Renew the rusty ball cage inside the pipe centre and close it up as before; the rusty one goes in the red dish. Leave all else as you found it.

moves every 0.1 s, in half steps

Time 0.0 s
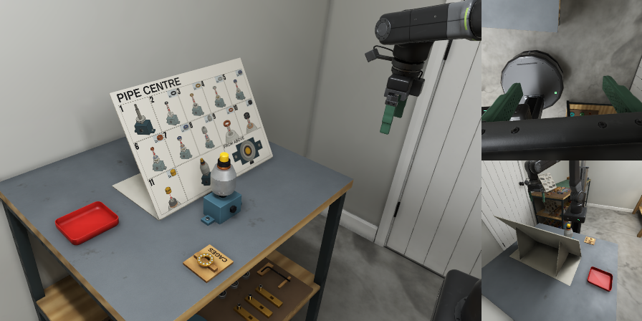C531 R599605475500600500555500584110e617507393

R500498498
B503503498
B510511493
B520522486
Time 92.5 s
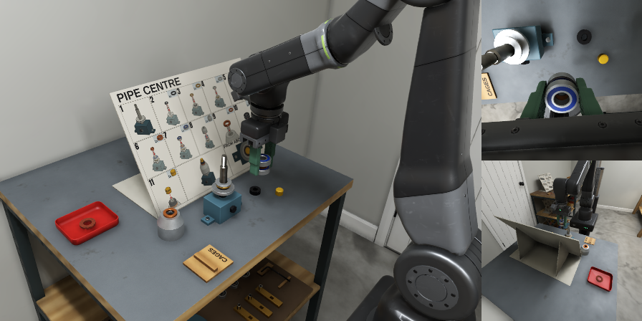C531 R517621442500600500566500575038e561507381

R463438490
R453446488
R443460487
R437476485
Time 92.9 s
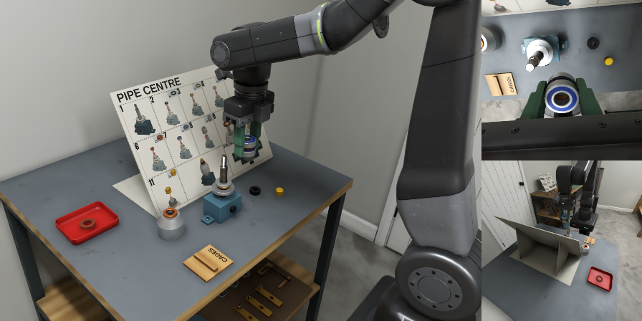C531 R507609440500600500566500575038e561507378

R441492485
R453502486
R474504493
hold
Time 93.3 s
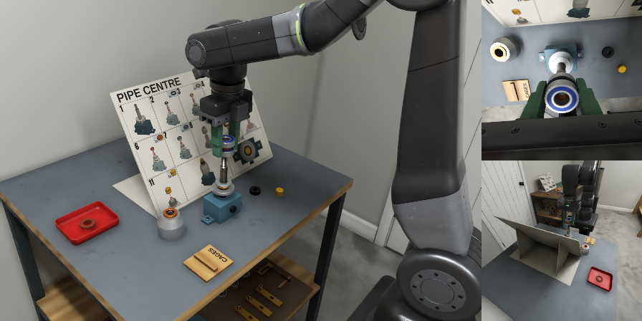C531 R497609437501600500566500575038e556508379

hold
hold
R502510498
R502524498
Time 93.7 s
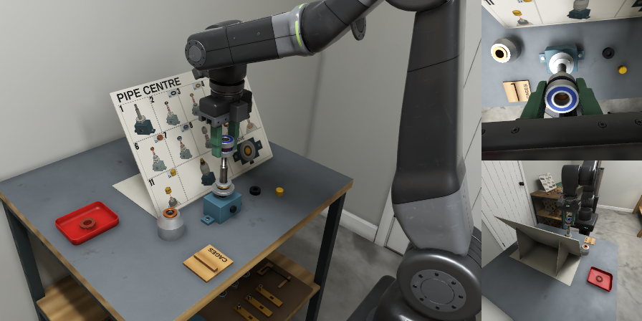C531 R497610437500600500566500575038e555509379

R502534500
R502536500
R502532498
R502526498
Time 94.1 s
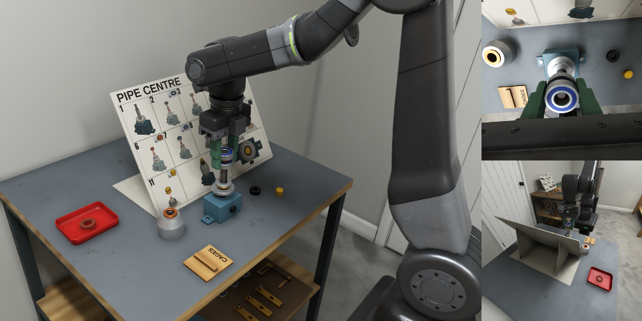C531 R497618438500600500566500575038e552510382

R502526498
R502526498
R502524500
R502524500
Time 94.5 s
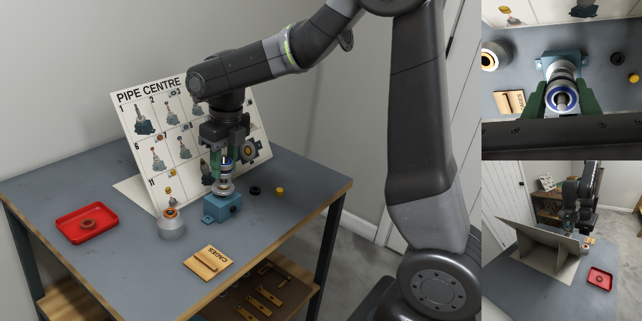C531 R497623437500600500566500575038e550511383

R502522498
R502518498
R502508498
hold
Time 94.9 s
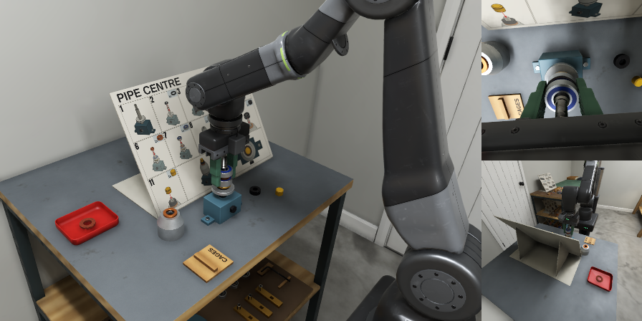C531 R497628437500600500566500575038e548512385

hold
hold
R502500500500500500515
hold
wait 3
